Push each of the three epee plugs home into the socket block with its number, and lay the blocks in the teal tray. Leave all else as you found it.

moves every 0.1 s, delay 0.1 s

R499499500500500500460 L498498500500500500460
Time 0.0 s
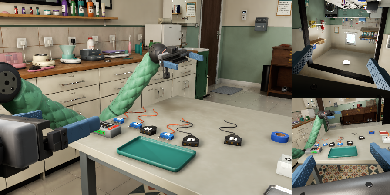C515 R467536355546507588588492454110e370632278 L540533505551507414585479548110e435628562

R501501507498500501460 L491502500502504501460
R504504519496500503460 L480509500505509502460
R507507533493501506500 L467517501508515502500
R510511545490502508480 L455524502510521503500
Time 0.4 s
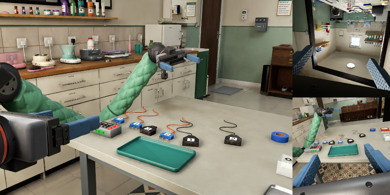C515 R469538360546512588589494454078e373630278 L535537506543512411589478540110e434628563

R512513552488502509500e536476506 L448528504512525505500
R513514554487501510500e541475511 L445530504513527505471
R514515556487502510500e545471515 L442532505513528505500
R513515554487503510500e544471518 L443532506512528506500
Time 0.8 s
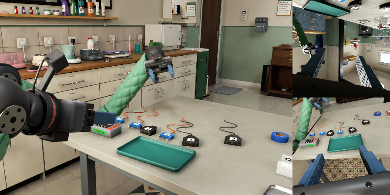C515 R475544384545534583588498453069e387620280 L512550508507530405598480501062e428628566

R512515554487502510500 L444532507512529506500
R513514555487502510500 L444533508511530505500
R511513548488503508500 L453529507509525505500e479490519
R508509537491502506500 L466521505507518504500e475476530
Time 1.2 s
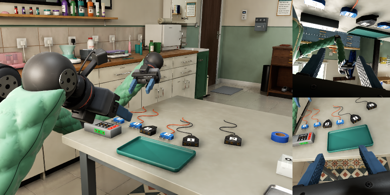C515 R481551404541553574587502451069e406606288 L492563510471543414593489464062e420628571

R505507529493502505500 L475515503505514503500e474466536
R505506526493502505500 L479514503504512502500e476462534
R508509535491502506500 L481516503504510502500e479468527
R511512548489502508500 L484517503503507501500e483479517
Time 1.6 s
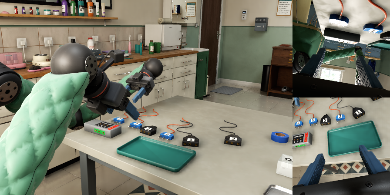C515 R485555421537567564585503447069e418598297 L479573513449548428581498441062e408616584

R513515554487503509500 L490512502501504501500e490489509
R513515554487504509500 L496504501
R512515553487504508500
R511515552486504508500e528472558
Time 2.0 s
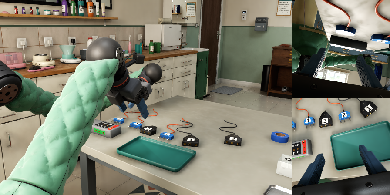C515 R492563444529582548582505443069e433585316 L476577514445548432578500437062e402611589

R511515553486504508500e525473563
R512516553486504508500e521473565 L499498499
R511516548488503507500e517462554
R510516546488503507500e514444546
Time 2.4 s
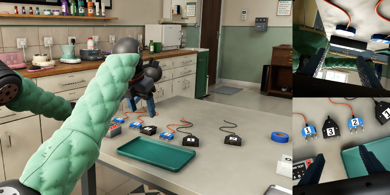C515 R498571468520594528578502438069e444572341 L476577514445548432578500437062e402611589

R508514533491503504500e509455537
R505512522496502502500e504483529
R502509512499501501500
hold
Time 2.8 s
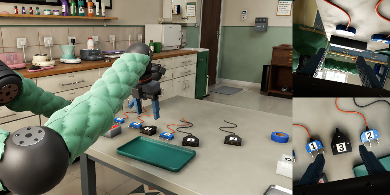C515 R501578481514597517576500435069e449555357 L476577514445548432578500437062e403611589

hold
hold
hold
hold
R498497499 L498497499
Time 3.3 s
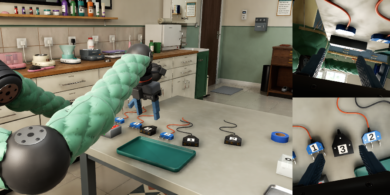C515 R501578482515597517576500435069e449555358 L476577514445548432578500437062e402610589

hold
hold
hold
R499506501 L495506496e494494505
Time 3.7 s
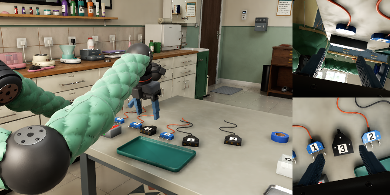C515 R501578481515597517576500435069e449555358 L476577513445548432578500437062e402610589

R500515501 L492514492e487487510
R500521501 L490519491e483481514
R500522501500499500500 L491521490e483476515
R500519501 L493520492e486477513
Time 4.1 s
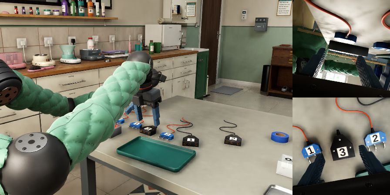C515 R502585482514597517576500435069e449559358 L473584510445548432578500437062e397606593

R500515500 L495516495e492487507
R499510500 L497510498
R499504500500500499460 L498504500501500499460
R498500500500500499460 L499500500501500499460
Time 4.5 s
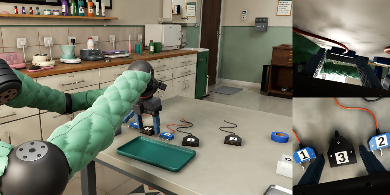C515 R502592482514598517576500435069e448562358 L471591508445548432578500437062e392600597

R498498499500500500460 L499499499500500500460
R499498499500500500460 L499498499500500500460
R499498500500500500490 L499498500500500500490
R499498500500500500490 L498498500500500500490
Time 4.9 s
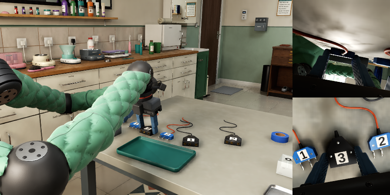C515 R502592482514597517576500435052e448562357 L471591508445549432578500437044e392600597

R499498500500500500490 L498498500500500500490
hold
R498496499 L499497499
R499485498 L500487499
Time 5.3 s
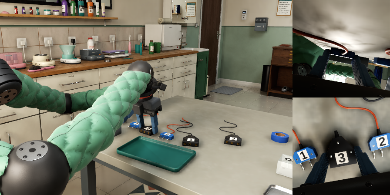C515 R502592482514598517576500435052e448562358 L471591509445548432578500437044e392600597

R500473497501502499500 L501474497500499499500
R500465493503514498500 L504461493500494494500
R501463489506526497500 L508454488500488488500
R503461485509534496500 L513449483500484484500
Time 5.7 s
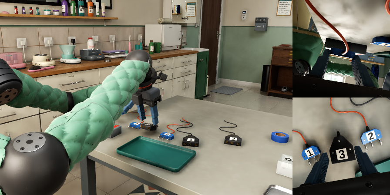C515 R503581480519597518566501425052e449558356 L473579507452552429581496442044e395599597

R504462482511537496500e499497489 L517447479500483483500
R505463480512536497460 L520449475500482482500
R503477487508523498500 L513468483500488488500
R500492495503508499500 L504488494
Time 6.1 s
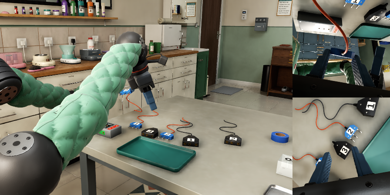C515 R505565472534592519520513403036e448555349 L481557497486561422589474464044e402596596

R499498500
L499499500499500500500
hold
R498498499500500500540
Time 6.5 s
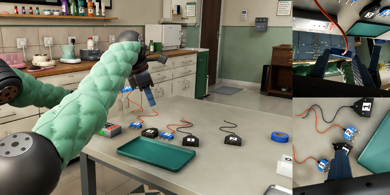C515 R505565472534592519518514403000e448554348 L482557497488560421590473465044e403596596

R498500500499496500540
R498503502496489501540
R497507503494481501540
R496510504492475502522
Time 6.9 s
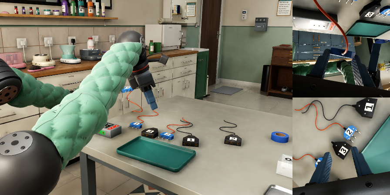C515 R505566473531593520528510405050e448554348 L481557497488560421590473465044e403596596

R496512504492470502500
R496513504492467502500 L499498499
R496512502493469502500e501505511
R496511502495470502500
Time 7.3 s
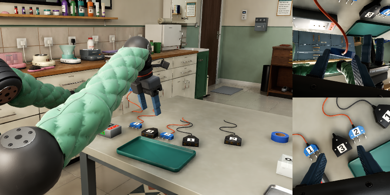C515 R504572475519596519568501426062e448553350 L482557497488560421590473465044e403596596

R497512501497478502500
R498513500498488501500
R498510500499495500500
hold
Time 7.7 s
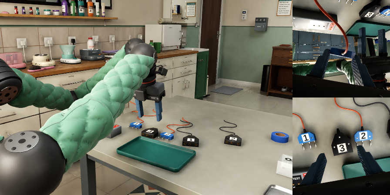C515 R503578475511597519585500448062e448555352 L482557497488560421590473465044e403596596

R498499500
hold
hold
R499506500
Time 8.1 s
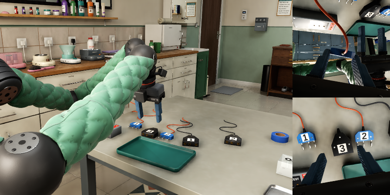C515 R503579475512597519586500448062e448556352 L481557497488560421590473465044e403596596

R499518500
R498524500
R498524500
R498517500
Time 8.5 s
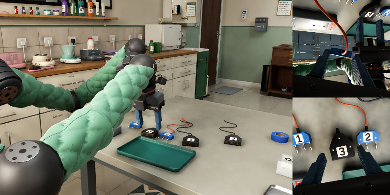C515 R503587475512597519586500448062e448559351 L482557497488560421590473465044e403596596

R498508500
R497501500
R495499502
R493499503
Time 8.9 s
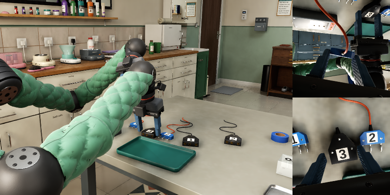C515 R502591476512597519585500448062e448562351 L482557497488560421590473465044e403596596

R493499503
R496500503
R499501503
R501501503
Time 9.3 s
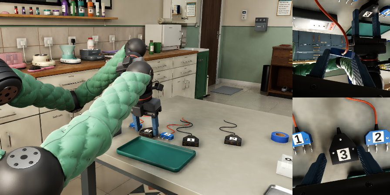C515 R500591477512597519586500448062e448562351 L481557497488560421590473465044e403596596

R500501501500500500460
R499500500500500500460
R499498500500500500460
R499498500500500500460
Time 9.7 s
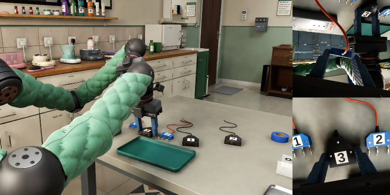C515 R501592478511597519585500448052e448563352 L482557497488560421590473465044e403596596

R498498500500500500490
R498498500500500500490
R499498499500500500490
R499491499
R499479498e501495506
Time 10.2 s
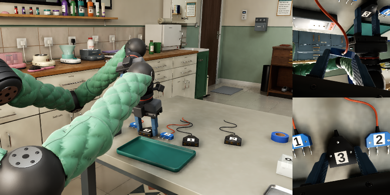C515 R501592478511598519585500448052e448563353 L482557497488560421590473465044e403596596

R500470496502508499500
R501466493504520498500
R502465489506529497500
R503465486507534497500
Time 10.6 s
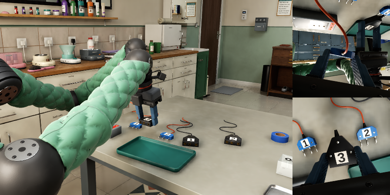C515 R502580476517596520574501432052e448559351 L482557497488560421590473465044e403596596

R504465484509536497500e499496491
R504466484511535497500e499499492
R504468482512535497500e499500492 L502493495500498497500
R504469480513534497500 L507484488501494494500
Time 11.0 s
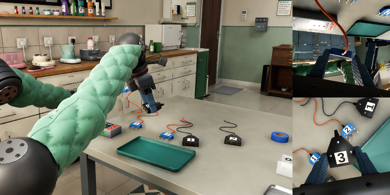C515 R504565469532592521529512405052e447555345 L482556496488560421590472466044e403596596

R504468479515534497500 L513474480501490490500
R505468478517534498500 L519467473501486486500
R505471478517533498500e497488483 L522462468502484483500
R504470478518532497500e497486483 L524459465502482482500
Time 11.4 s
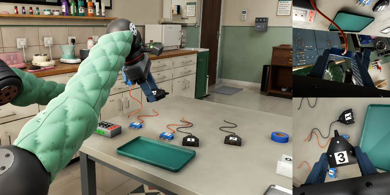C515 R506554461545587521485531406052e446556339 L487547489507562422589460477044e410591596

R504469477520531497500e497501488 L523459462502482482500
R504470477522531497500 L523461460502482481500
R505470477522529497500 L520467462502483482500
R504470479523528498500 L516474465502485485500
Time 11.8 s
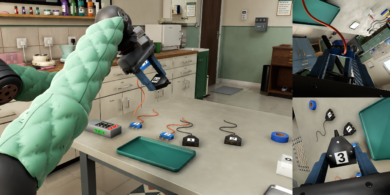C515 R509539449561577521445560442052e444554331 L500529470548556432576435500044e423573596

R503471484521525498500 L511482471501490489500
R502474491519521498500 L505490479500495494500
R500480501514515498500 L502496488500497498500
R497488509508509498500e503496510 L500497495
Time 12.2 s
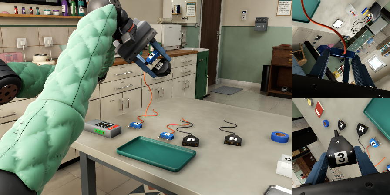C515 R510528444570568521433573485052e444559331 L504523459563550440567426508044e433558594

R497494509e502490504
R498497503e501494502 L498498499
hold
hold
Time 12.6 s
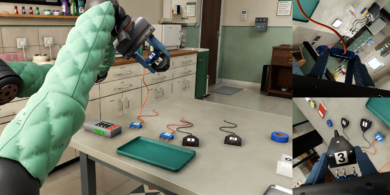C515 R510526447572567520434574491052e445556332 L504523458563550441567426509044e434556594

hold
R498498500 L498498500
hold
hold
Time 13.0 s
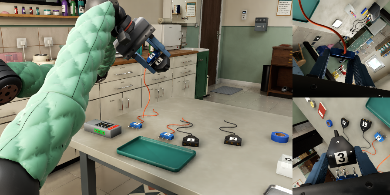C515 R510526447572567520434574491052e445556332 L504523458563550441567426509044e434556594

hold
hold
hold
hold
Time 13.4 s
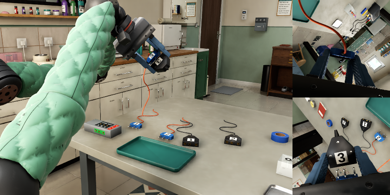C515 R510526446572567520434574491052e445556332 L504523458563550441567426509044e434556594

hold
hold
hold
hold
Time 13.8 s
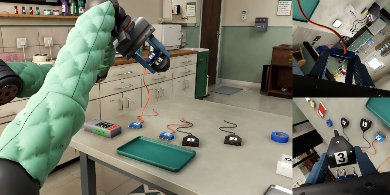C515 R510526447572567520434574491052e445556332 L504523458563550441567426509044e434556594

hold
hold
hold
hold
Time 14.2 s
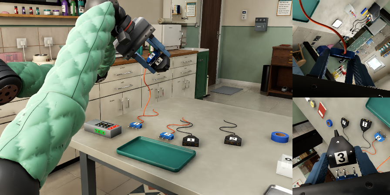C515 R510526447572567520434574491052e445556332 L504523458563550441567426509044e434556594

hold
hold
hold
hold
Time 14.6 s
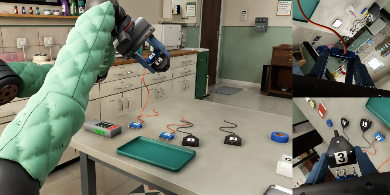C515 R510526447572567520434574491052e445556332 L504523458563550441567426509044e434556594

hold
hold
hold
hold
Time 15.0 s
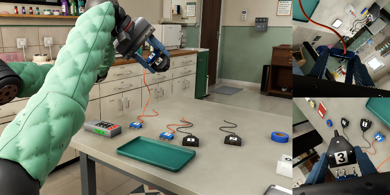C515 R510526447572567520434574491052e445556332 L504523458563550441567426509044e434556594

hold
L499498495
L500498491
L501499491
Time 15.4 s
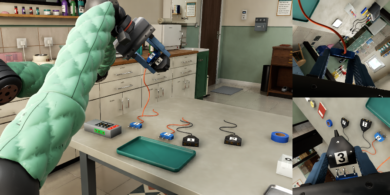C515 R510526447572567520434574491052e445556332 L504523457563550441567426509044e434555594

L501499493
R498498501501500500500 L501500493
R498498502 L501500492
R497498502 L502500491
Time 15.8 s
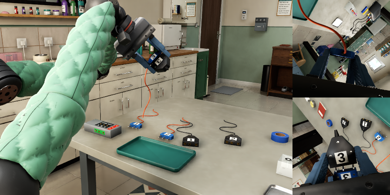C515 R510527446572567520433574492052e445557332 L505523454563550441567426509044e437551593

R496497503501499500500 L502501490499501499500
R496497504 L502501491
R495497506501498500500 L502501491499501500500
L502501491499502500500
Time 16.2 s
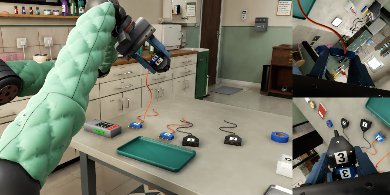C515 R510527446572567519433574492052e445557333 L506524452564550441566426509044e438549592

R495496506502497500500 L502501491
R494496507 L502501491
R494496507502498500500 L501501492
R495497506 L500500495
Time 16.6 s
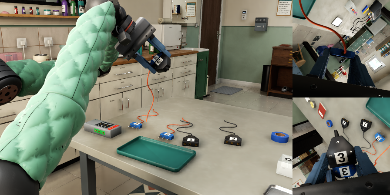C515 R510527446572567520434574492052e445557332 L507524451563550441566426508044e439548592

R496497504501499500500 L499499498499500500500
R497498501500500500500 L498498500500500500500
R498499499 L497498501
R499499498500501500500
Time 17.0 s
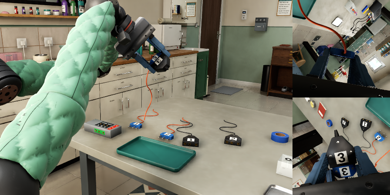C515 R510526446572567520434574492052e445556332 L506524451563550441566426509044e438548592

L498498501500499500500
hold
hold
hold
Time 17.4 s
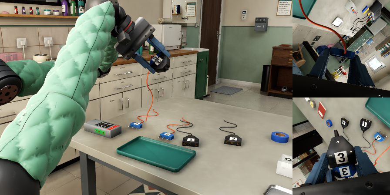C515 R510527446572567520433574492052e445556332 L506524451563550441567426509044e438549592

hold
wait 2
L498498501500499500515
hold
hold
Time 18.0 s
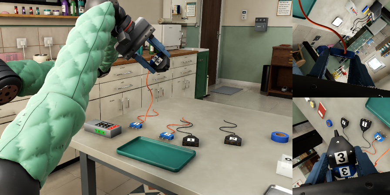C515 R510527446572567520433574492052e445556332 L506524451563550441567426509044e438549592

hold
hold
hold
L497497501
L492494509
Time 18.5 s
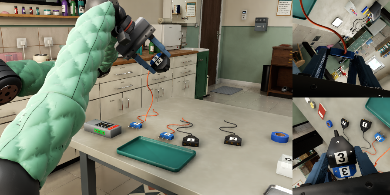C515 R510527446572567519433574492052e445556332 L506524452564550442567426509059e438549592

R499498499499499500500 L485493519500501500500
R502499495494494500500 L479497531499506504500e475537510
R506499490488489500500 L476506539497510510503
R510499484482482501500 L478520542496514516500
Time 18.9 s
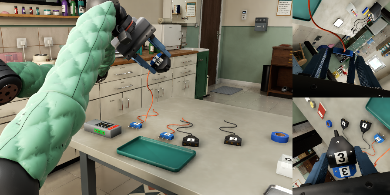C515 R510527446571567519433574490052e444555331 L502522457563550441567426508059e432558594

R512500481478477501500 L483530540495518519500
R514501477476475501500 L488538537495520521500
R515502476475472502500 L490544536495520522500
R515502476476471502500 L493547533496519522500
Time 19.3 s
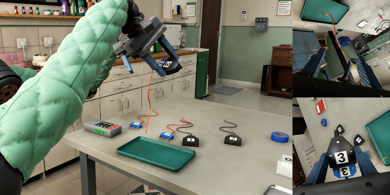C515 R517528437564575518444562445052e442546323 L494535477529559424585448493062e418580596

R514504477478471502500 L495547530497519522500e484512501
R514506477478470502500 L496548528498520522500
R513509478479468502500 L497549526499520521500
R510515482481468503500 L499546522500518519500
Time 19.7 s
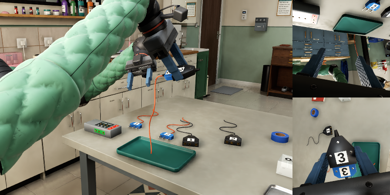C515 R524530427553583516476534409052e440537317 L492556491486557419592477468062e410589596

R507521486481467503500 L500541518500516517500
R503524493482467502500e503505506 L499531512500510511500
R499526499484467503500 L499522507501505505500
R495527503485467503500 L498510503501502502500
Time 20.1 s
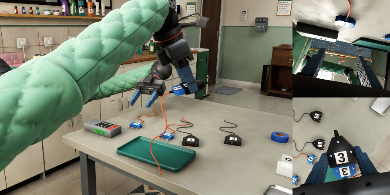C515 R528540421541590515523506403052e439536316 L492574499456549425586498448062e411587597

R494527504486466503500
R494527504487465504500 L499499499
R494528505489467504500
R492538509493477502500
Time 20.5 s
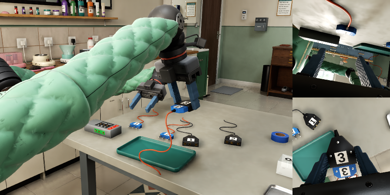C515 R526552423528595513568489428052e440537318 L492577500453549426585500447062e411587597

R492546512497490501500
R492547513e504530510
R492544512e503531509 Le504494501
R494535509
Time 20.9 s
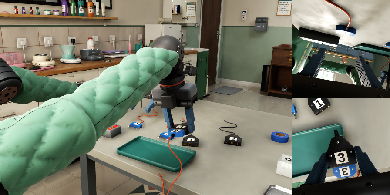C515 R523572428523597512583487445052e441547320 L493578500454549426585500447062e411587597

R495524505
R496512502
hold
hold
